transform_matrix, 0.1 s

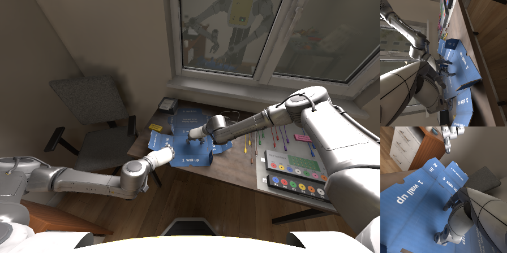R 594 -28 18, 15 0 -99, 6 100 1, 41, tips 12 10 134, 16 87 135, 7 47 76, -11 44 68. L 473 127 118, 71 18 -67, -32 94 -8, 18, tips 14 -25 134, 17 -71 135, 7 -47 80, -11 -43 71. Base. Head 0 49. Camera 130 1 707, 66 0 -75, 0 -100 0
right matrix: -0.987 0.059 0.153 0.594 0.060 0.998 0.004 -0.028 -0.152 0.013 -0.988 0.018; gripper: 0.041; thumb: 0.012 0.010 0.134; index: 0.016 0.087 0.135; middle: 0.007 0.047 0.076; ring: -0.011 0.044 0.068
left matrix: -0.622 -0.320 0.715 0.473 -0.273 0.944 0.185 0.127 -0.734 -0.080 -0.674 0.118; gripper: 0.018; thumb: 0.014 -0.025 0.134; index: 0.017 -0.071 0.135; middle: 0.007 -0.047 0.080; ring: -0.011 -0.043 0.071
base: 0.000 0.000 0.000
head: -0.001 0.849

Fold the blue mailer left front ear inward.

right matrix: -0.987 0.061 0.146 0.593 0.063 0.998 0.004 -0.031 -0.146 0.013 -0.989 0.007; gripper: 0.026; thumb: 0.012 0.014 0.134; index: 0.016 0.085 0.135; middle: 0.007 0.047 0.077
left matrix: -0.596 -0.226 0.770 0.459 -0.135 0.974 0.181 0.119 -0.791 0.004 -0.611 0.112; gripper: 0.013; thumb: 0.014 -0.028 0.134; index: 0.016 -0.071 0.135; middle: 0.007 -0.048 0.080; ring: -0.011 -0.044 0.071
head: 0.001 0.849
